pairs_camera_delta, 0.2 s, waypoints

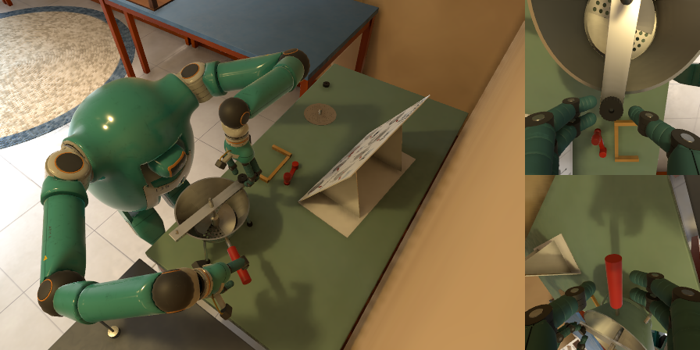R -64 231 839, 39 12 91, -73 65 22, 39, tips 0 -29 145, 12 28 146, -12 28 146. L -57 1 1018, 4 62 78, -77 -48 42, 37, tips 0 28 146, 12 -26 146, -12 -27 147. Base. Camera 967, -2 -62 -78

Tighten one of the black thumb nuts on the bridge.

R: position x=+7 y=+2 z=+16 rotation rx=+0.0 ry=-0.2 rz=-0.4 grip=-4 thumb thumb_x=+0 thumb_y=+3 thumb_z=+0 index index_x=+0 index_y=-2 index_z=+0 middle middle_x=+0 middle_y=-2 middle_z=+0 | L: position x=+0 y=+0 z=+0 grip=-1 thumb thumb_x=+0 thumb_y=-1 thumb_z=-1 middle middle_x=+0 middle_y=+0 middle_z=+0 | base forward=+0 left=+0 turn_left=+0.0
